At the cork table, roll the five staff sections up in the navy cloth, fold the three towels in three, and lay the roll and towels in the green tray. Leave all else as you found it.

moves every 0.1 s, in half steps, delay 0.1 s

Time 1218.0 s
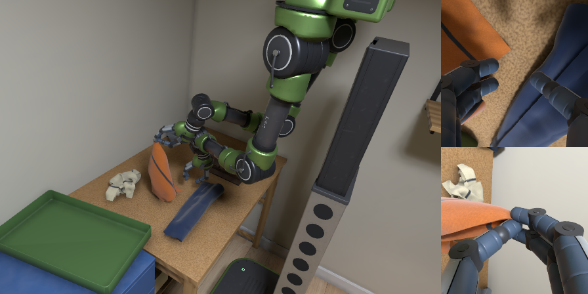C531 R456651499415550516451414510000t500500644i512504646m488501646e575627518 L491709517468594511594533491034t500526646i512475646m488475646e540631444

L466518526476524487500
L468516521479522487500
L470512519480520489500
L479510513484516490500
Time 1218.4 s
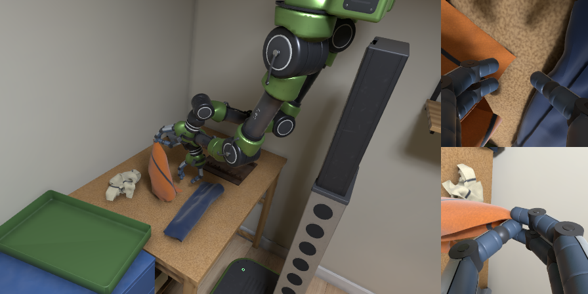C531 R456651499415550516451414510000t500500644i512504646m488501646e575627518 L485713522477597500593522472034t500526646i512475646m488475646e527625462

L486506509489510494500
hold
L499498501499502499500
hold
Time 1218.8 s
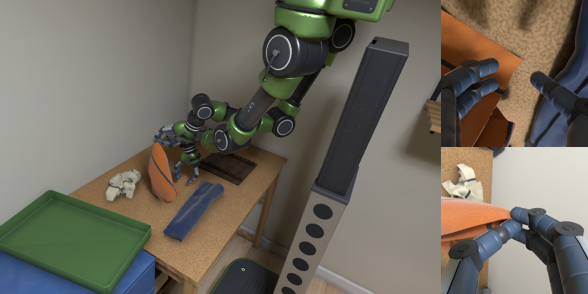C531 R456651500415550516451414510000t500500644i512504646m488501646e575627518 L483715523481598495592516465034t500526646i512475646m488475646e523622468

L501498499
hold
hold
hold
hold
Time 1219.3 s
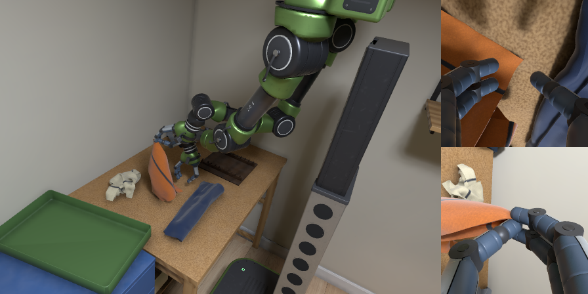C531 R456651499415550516451414510000t500500644i512504646m488501646e575627518 L482715524481598496592516465034t500526646i512475646m488475646e523621468

hold
R504498496 L506500497 B502499500
R508498491 L507500493 B504499500
R510498490 L510500490 B505498500
R513500487 L511498486 B507498500
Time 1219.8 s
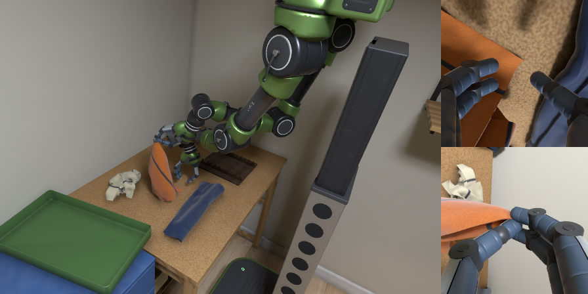C531 R456651499415550516451413510000t500500644i512504646m488501646e575627518 L482715524481598496592516465034t500526646i512475646m488475646e522622468

R515498484 L515498482 B509497500
R520500480 L518498479 B510496500
R521500476 L521500476 B511495500
R524498473 L524498476 B513495500
